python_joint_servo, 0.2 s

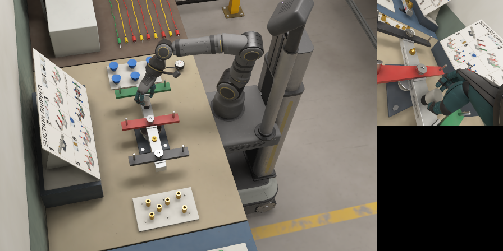R joints 37 -17 27 115 38 56 -56, 420 46 961, 0 0 -100, 85 53 0, 35, tips 12 15 105, 20 63 105, 5 63 106. Torso joints 390. Base. Camera 602 1211 2491, -17 -54 -82, -97 23 5
arm.servo_j([0.645, -0.297, 0.471, 2.015, 0.670, 0.970, -0.983])
arm.gripper.move(0.035)
arm.move_thumb(0.012, 0.015, 0.105)
arm.move_index(0.020, 0.063, 0.105)
arm.move_middle(0.005, 0.063, 0.106)
torso.move(0.390)
base.move(0.000, 0.000, 0.000)

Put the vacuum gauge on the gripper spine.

arm.servo_j([0.644, -0.282, 0.438, 1.906, 0.651, 1.091, -0.996])
arm.move_middle(0.005, 0.063, 0.105)
